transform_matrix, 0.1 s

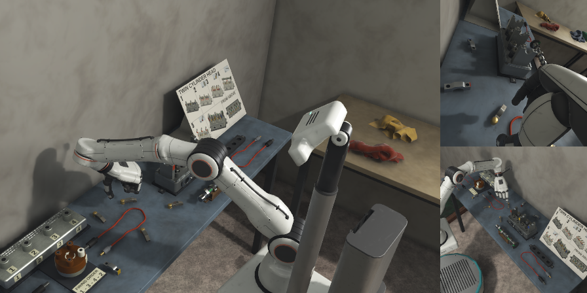R 703 102 919, 12 -3 -99, -34 -94 -1, 43, tips 22 21 176, 21 109 178, 9 62 105, -14 57 93, -30 56 84. Base. Camera -359 993 2146, 47 -66 -59, -77 -64 9
matrix: 0.932 -0.343 0.116 0.703 -0.342 -0.939 -0.029 0.102 0.119 -0.012 -0.993 0.919; gripper: 0.043; thumb: 0.022 0.021 0.176; index: 0.021 0.109 0.178; middle: 0.009 0.062 0.105; ring: -0.014 0.057 0.093; little: -0.030 0.056 0.084
base: 0.000 0.000 0.000

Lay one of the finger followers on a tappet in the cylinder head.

matrix: 0.853 -0.508 0.116 0.709 -0.506 -0.861 -0.053 0.098 0.127 -0.014 -0.992 0.903; gripper: 0.046; thumb: 0.022 0.020 0.177; index: 0.021 0.113 0.178; ring: -0.015 0.057 0.094; little: -0.030 0.056 0.085
